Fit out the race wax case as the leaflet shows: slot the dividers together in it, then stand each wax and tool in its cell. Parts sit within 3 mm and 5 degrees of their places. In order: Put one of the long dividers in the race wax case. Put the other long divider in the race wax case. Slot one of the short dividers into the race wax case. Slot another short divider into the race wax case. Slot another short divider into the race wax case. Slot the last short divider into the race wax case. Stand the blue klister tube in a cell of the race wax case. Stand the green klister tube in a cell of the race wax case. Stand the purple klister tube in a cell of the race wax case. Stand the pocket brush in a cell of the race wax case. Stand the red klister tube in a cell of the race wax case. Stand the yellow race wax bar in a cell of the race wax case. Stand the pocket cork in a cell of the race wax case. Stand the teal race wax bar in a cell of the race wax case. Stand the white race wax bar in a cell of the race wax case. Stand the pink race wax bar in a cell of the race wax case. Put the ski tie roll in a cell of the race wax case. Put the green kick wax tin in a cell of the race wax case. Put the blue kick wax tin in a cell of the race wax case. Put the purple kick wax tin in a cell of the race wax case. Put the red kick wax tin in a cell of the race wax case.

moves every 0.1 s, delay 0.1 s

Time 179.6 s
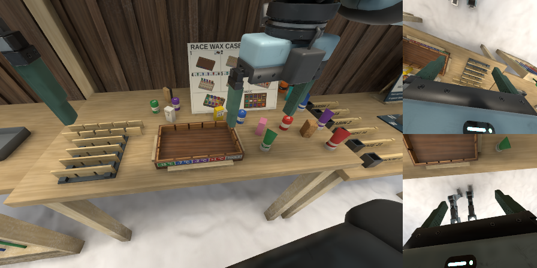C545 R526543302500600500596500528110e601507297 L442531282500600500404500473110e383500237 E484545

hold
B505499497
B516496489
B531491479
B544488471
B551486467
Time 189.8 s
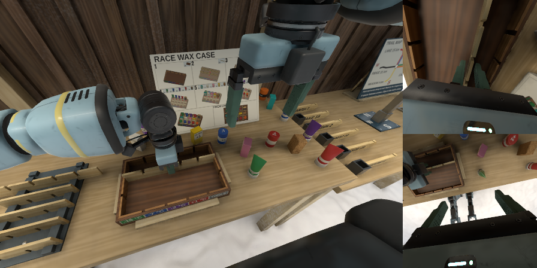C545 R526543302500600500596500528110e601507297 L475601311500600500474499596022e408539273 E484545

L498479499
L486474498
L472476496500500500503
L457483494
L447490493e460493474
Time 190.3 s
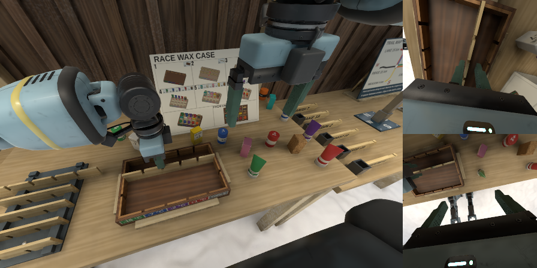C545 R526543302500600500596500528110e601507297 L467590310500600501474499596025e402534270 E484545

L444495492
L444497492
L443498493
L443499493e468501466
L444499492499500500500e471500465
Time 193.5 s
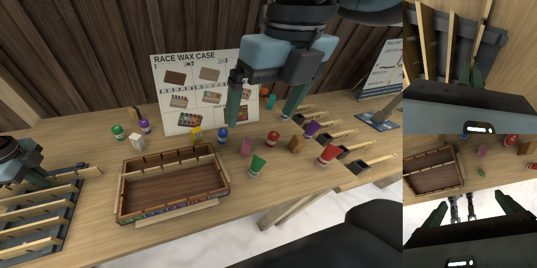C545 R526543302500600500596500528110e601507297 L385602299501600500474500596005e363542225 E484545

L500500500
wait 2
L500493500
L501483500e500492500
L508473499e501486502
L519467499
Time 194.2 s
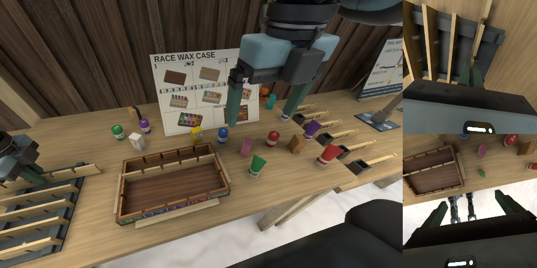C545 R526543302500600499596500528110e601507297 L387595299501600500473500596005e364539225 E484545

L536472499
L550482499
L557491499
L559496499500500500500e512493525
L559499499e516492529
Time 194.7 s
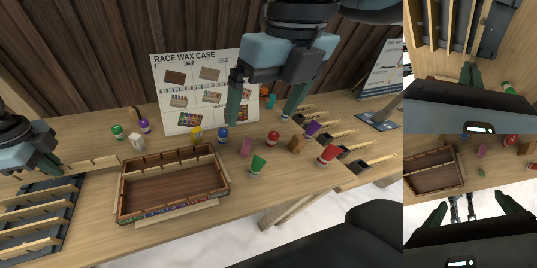C545 R526543302500600500596500528110e601507297 L413586299500600500473500596005e368534235 E484545

L559498499
L560499499500500500500
L560499499
L559499499e531494536
L559499499e534492533
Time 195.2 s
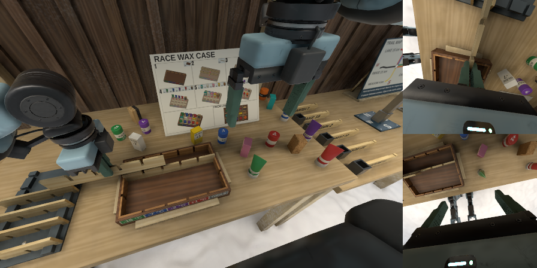C545 R526543302500600500596500528110e601507297 L446585298500600500473500596005e382532254 E484545

L558499499e538494533
L557500499e540497531
L552502499e538498526
L543506499e534500521
L530510500
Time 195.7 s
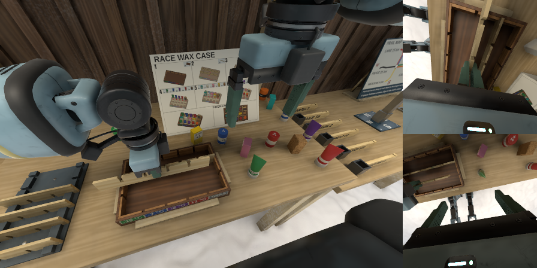C545 R526543302500600500596500528110e600507297 L475586297500600500473500596005e402530269 E484545

L518512500
L508512500
L502509500
L499504500
L499501500
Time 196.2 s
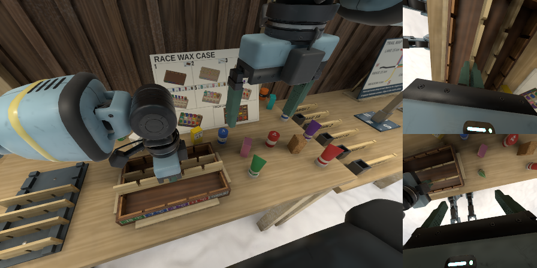C545 R526543302500600500596500528110e601507297 L480591297501600500473500596005e406532272 E484545

hold
L500500500500500501500
hold
hold
hold
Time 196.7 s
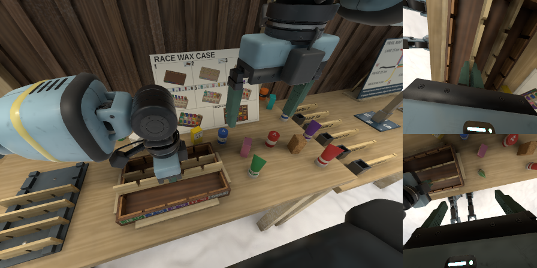C545 R526543302500600500596500528110e601507297 L480591297500600500473500596005e406532272 E484545

L500503501
L500506502500501499500
L500506501
L500505500
hold
L500501500
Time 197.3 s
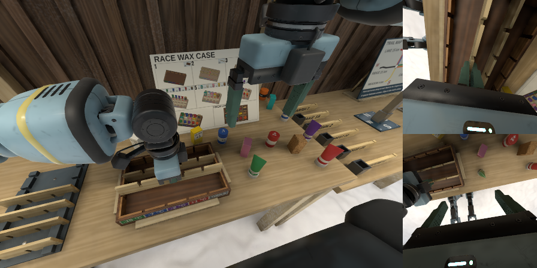C545 R526543302500600500596500528110e601507297 L480594298501600500474500597005e406534272 E484545

L500501500
hold
hold
hold
L501500500
hold
hold
L500501501
hold
L500500500
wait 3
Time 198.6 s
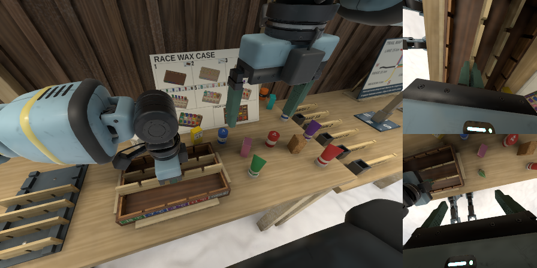C545 R526543302500600500596500528110e601507297 L480594298500600500474500597005e406534272 E484545

L500501499
L501501499
L501501501
L500500502
hold
L499500500
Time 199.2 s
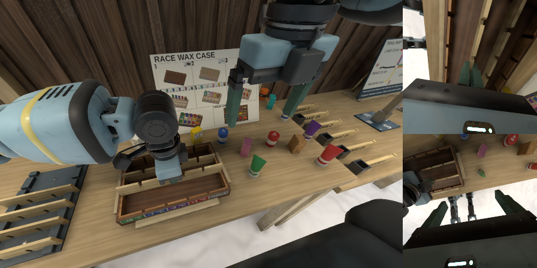C545 R526543302500600500596500528110e601507297 L480594298501600500474500597005e406535272 E484545

hold
hold
hold
L500507500
L500513500
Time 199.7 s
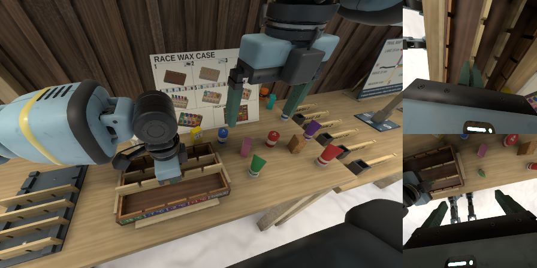C545 R526543302500600500596500528110e601507297 L480595298501600500474500597005e406535272 E484545

L500515500
L500513500500500500500
L500509500
L500505500500500500517
L500503500
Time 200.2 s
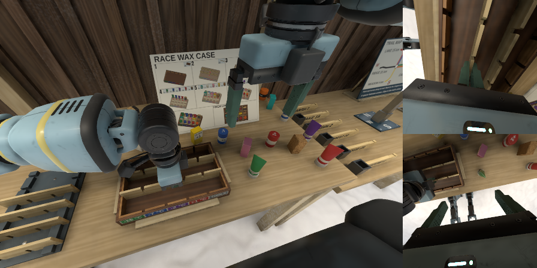C545 R526543302500600500596500528110e601507297 L480601298501600501474500597008e406539272 E484545

hold
hold
hold
hold
L500489500
L498479500e498485498
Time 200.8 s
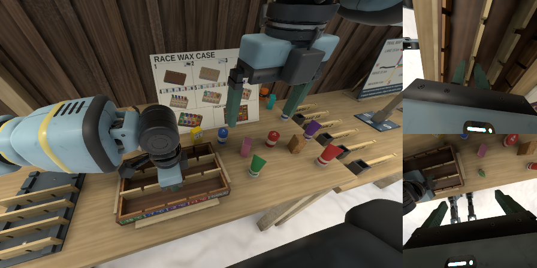C545 R526543302500600500596500528110e601507297 L480601298501600500474500597022e406539272 E484545

L487474498
L473475497500500500503
L458482496
L447491495
L442496494e456499466
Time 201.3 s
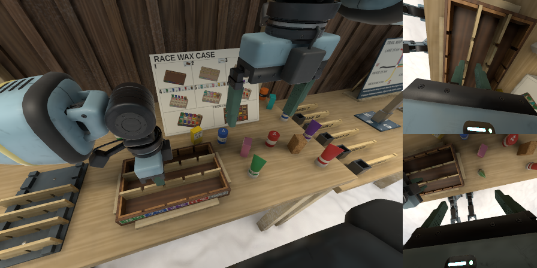C545 R526543302500600500596500528110e600507297 L469590297501600501474500597025e397532266 E484545

L441497494e459499463
L442497494e463501462
L442498495e467503461
L442498495e471503461
L442498495e475503460
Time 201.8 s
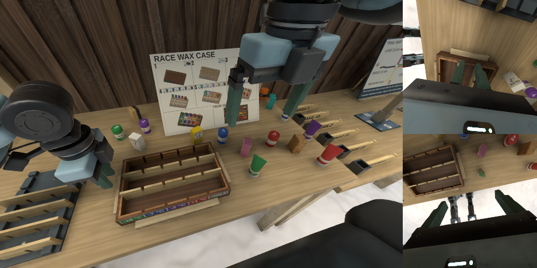C545 R526543302500600499596500528110e601507297 L437588294501600500474500597025e375533246 E484545

L442498494
L442498494
L444499495
L447500496
L455502496e492502477
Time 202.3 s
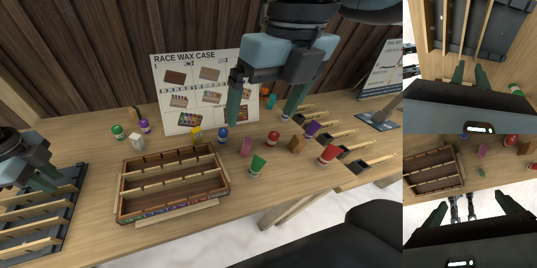C545 R526543302500600500596500528110e601507297 L405587291500600500474500597025e364536225 E484545

L464505497e495500483
L479509499
L491512499
L498508500
hold
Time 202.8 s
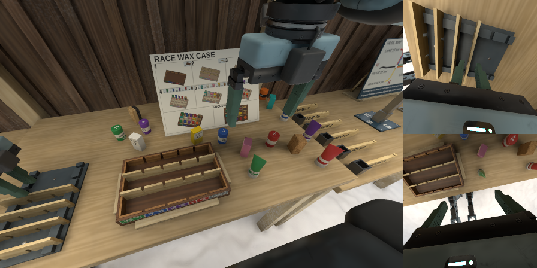C545 R526543302500600500596500528110e601507297 L389591289500600500474500597025e361537217 E484545

hold
L500500500
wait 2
L499507499
L499515499499499499500
L499519499
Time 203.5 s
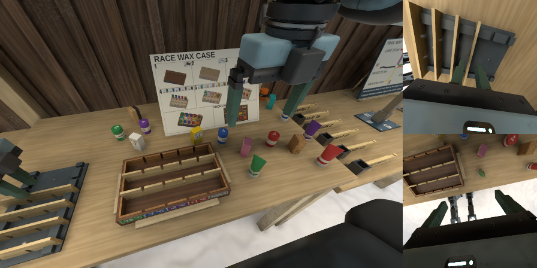C545 R526543302500600500596500528110e601507297 L388592289500600500474500597025e361538216 E484545

L499518500500500500500
L500514500
L500509500
L500504500
hold
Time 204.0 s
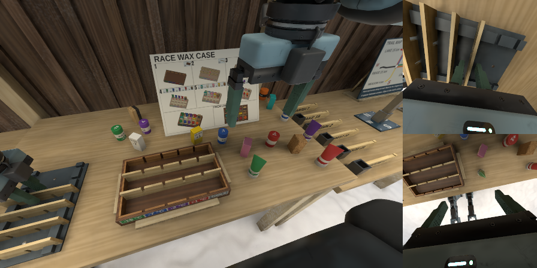C545 R526543302500600500596500528110e601507297 L388600289500600500474500596025e361541216 E484545

hold
L500500500500500500475
hold
hold
hold
hold
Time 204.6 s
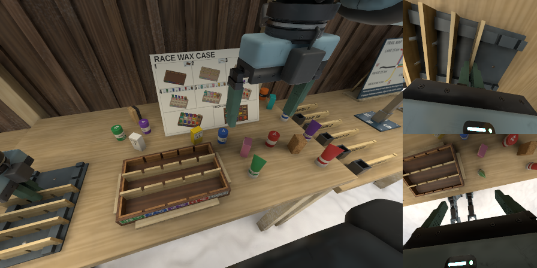C545 R526543302500600500596500528110e601507297 L388601289500600500474500596005e361541216 E484545

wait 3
R509504505 L500493500
R520508511 L501483500500499500500
R532513517 L509472502500494500500
R539516520 L520466504500489500500
R541517521e531520485 L537472507500483501500e507485521
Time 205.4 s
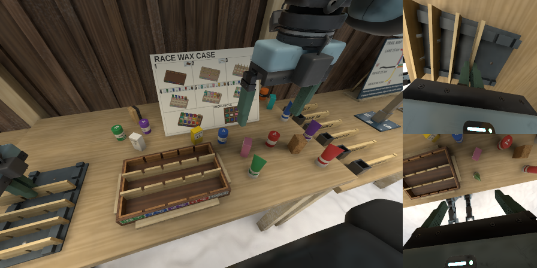C545 R534546307500600500596500528110e607512295 L390594289501600500470500595005e361539217 E484545

R538515521e527516484 L552481510500478500500e511486531
R532513518 L558490511499476500500e515488537
R526511514 L559496511499476500500
R519508510 L560498512500475500500
R513505506 L561498512500475500500
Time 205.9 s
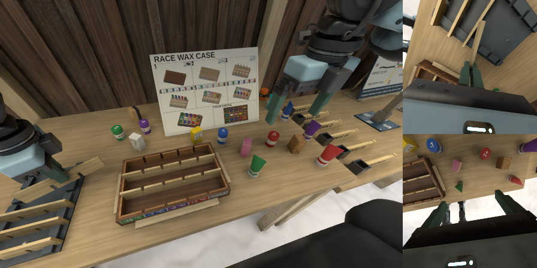C545 R553555317500600499596500528110e622522288 L419585295500600499432500573005e371532239 E484545

R506502503 L561498512500475500500e530491541
L560498511501475500500e535489540
L560498512501475500500e538491538
L560498512501475500500e541493536
R500500500 L560498512500475500500e546493534
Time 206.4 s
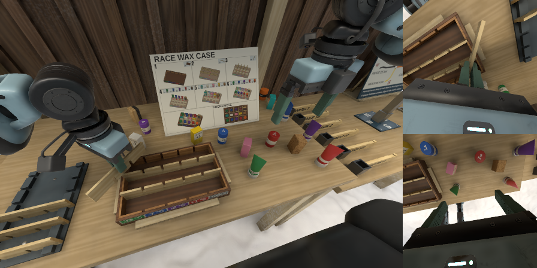C545 R556555319500600500596500528110e623523287 L453583301499600500406500535005e391527261 E484545

L560498512500476499500e548493530
L560499511501476500500
L559498511501476500500
L553501510501478500500
L545505509501482499500
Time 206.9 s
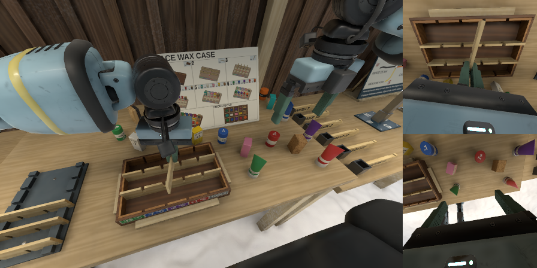C545 R556555319500600500596500528110e622523287 L483582307499600500400499494005e413525273 E484545

L532509507501488499500e531501508
L519513504500493500500
L508512502
L502509501
L499504500
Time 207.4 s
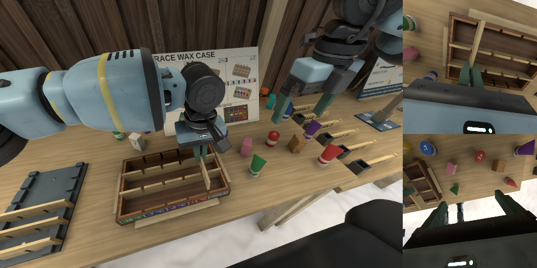C545 R556555318500600500596500528110e622523287 L498587310499600500403499474005e428526278 E484545

hold
L500500500
hold
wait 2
L499503500500500499500
L499506500500499498500
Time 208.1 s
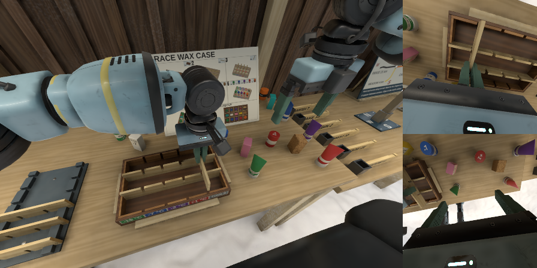C545 R556555319500600500596500528110e622523287 L498589310500600500403500474005e428527278 E484545

L499509500
L500511500
L500509500
L500506500
hold
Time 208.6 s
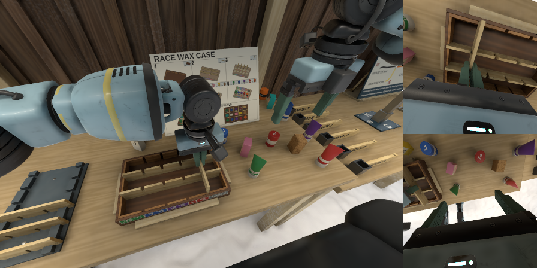C545 R556555319500600500596500528110e622523287 L498593310501600500404501473005e427530278 E484545

L500501500
hold
hold
L500507500
L500514500
L500516500
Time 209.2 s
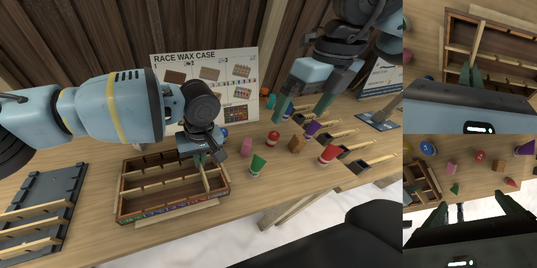C545 R556555319500600500596500528110e622523287 L498596310501600500404501473005e427531278 E484545

L500514500500500501500
L500509500
L500505500500500500517
hold
hold
